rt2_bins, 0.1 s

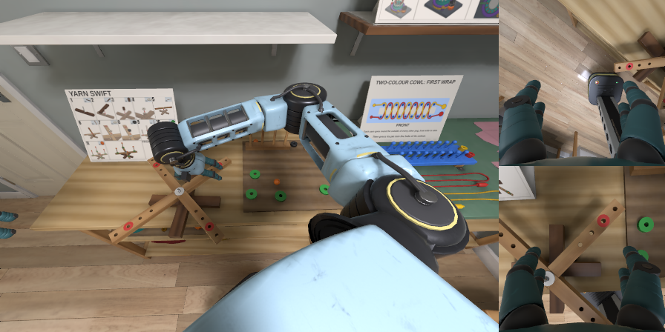R 483 -110 143, 29 -23 -93, -61 -80 1, 112, tips 19 -66 131, 19 66 131, -19 66 131, -19 -66 131. L 467 313 283, 0 0 -100, 0 -100 0, 112, tips 19 66 131, 19 -66 131, -19 -66 131, -19 66 131. Base. Head -37 51. Camera 116 -42 586, 51 -38 -77, -60 -80 0

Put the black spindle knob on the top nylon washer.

0 128 128 128 128 128 128 0 128 128 128 128 128 128 128 128 128 128 128 128 128 128 128 128 128 128 0 128 128 128 128 128 128 128 128 128 128 128 128 119 108 128 128 128
